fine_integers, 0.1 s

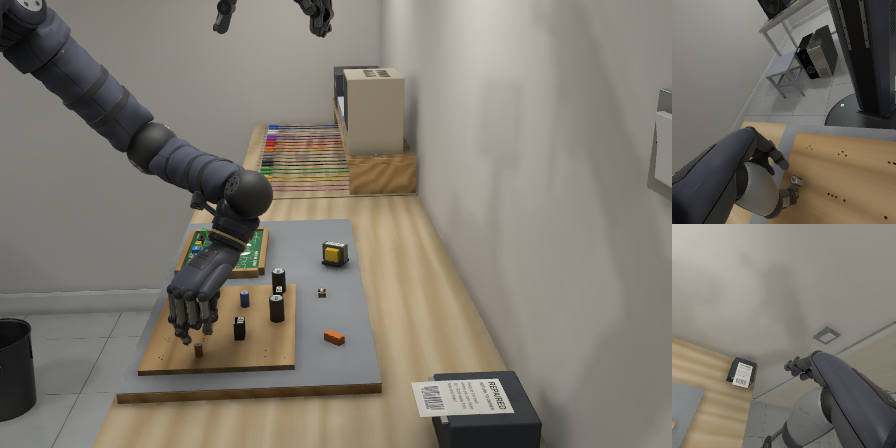R 591 12 528, 0 0 -100, 100 0 0, 96, tips 15 -12 123, 21 106 124, 4 106 125, -13 107 122, -28 104 102. L 408 122 70, 0 0 -100, 45 89 0, 12, tips 15 -28 124, 15 -66 126, 6 -44 74, -10 -40 66, -21 -40 60. Camera 878 -752 585, -26 91 -34, 96 27 -2
59123,1220,52807,-22213,-22213,10,9600,1495,-1202,12307,2110,10563,12424,395,10632,12533,-1254,10667,12163,-2815,10435,10223,40793,12211,6952,-7241,-30531,-10,1170,1508,-2837,12438,1522,-6622,12590,629,-4391,7430,-974,-3994,6600,-2098,-3950,5970

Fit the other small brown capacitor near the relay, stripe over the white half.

59125,1218,52808,-22214,-22213,13,9600,1492,-1200,12307,2113,10562,12425,393,10631,12533,-1256,10666,12164,-2816,10434,10224,40808,12216,6637,-7245,-30527,-8,1195,1515,-2818,12440,1510,-6609,12585,615,-4408,7371,-979,-4048,6539,-2096,-3967,5954
